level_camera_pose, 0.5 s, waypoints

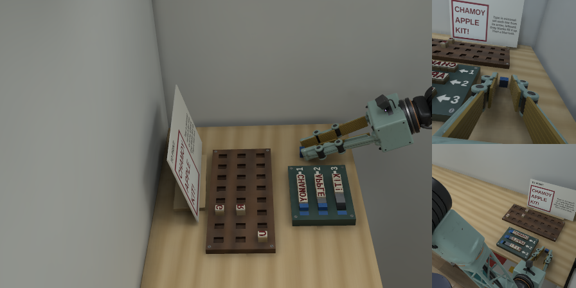R 186 944 1218, -93 36 4, 5 1 100, 30. Base. Camera 1850, -4 60 80, 100 6 0
R547736555407536504505501600030 B500500500

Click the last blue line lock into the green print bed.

R543732555443582502504501600030
